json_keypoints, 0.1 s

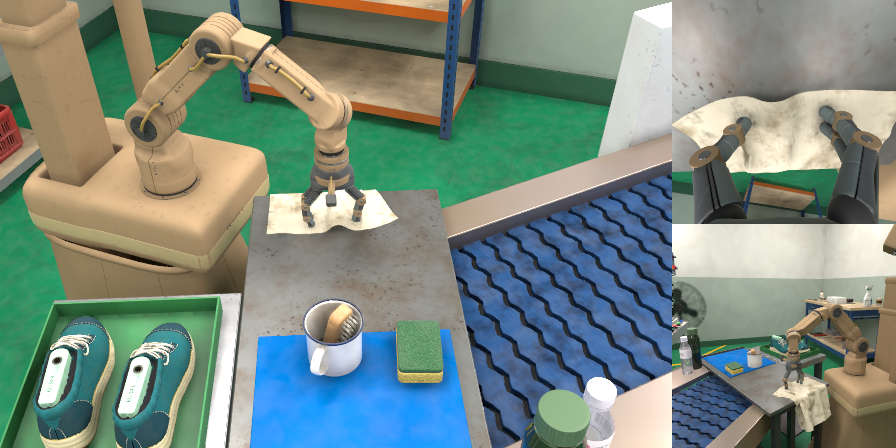R 400 13 735, -1 0 -100, -92 -40 1, 69, tips 0 -41 122, 10 41 122, -10 44 123. Camera 805 -910 1586, -30 69 -65, 93 37 -3
{"arm": {"points": [401.4, 13.0, 855.2, 441.3, 30.3, 734.9, 359.6, -5.2, 735.6], "thumb": [0.0, -41.0, 121.7], "index": [9.7, 41.0, 122.5], "middle": [-9.7, 44.0, 122.8]}}

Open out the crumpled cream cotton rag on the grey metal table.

{"arm": {"points": [417.6, -25.5, 848.6, 457.6, -9.2, 728.4, 377.5, -44.1, 728.8], "thumb": [0.0, -41.0, 122.7], "index": [9.7, 40.3, 123.3], "middle": [-9.7, 41.8, 123.8]}}
